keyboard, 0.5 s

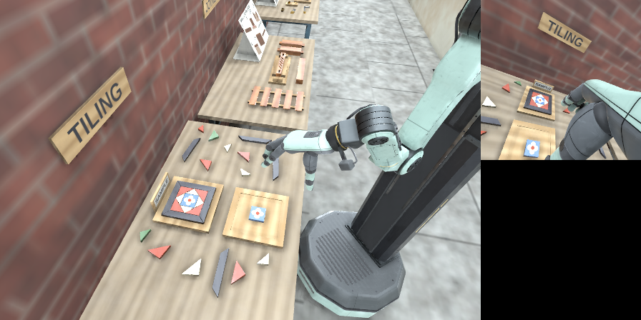R 133 592 494, -19 98 -5, -84 -14 52, 115, tips 19 -13 148, 27 125 149, 5 126 150, -16 126 145. Base. Camera 894, 0 74 68, 100 0 0

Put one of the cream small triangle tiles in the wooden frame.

> w1 B 16 1 4.0
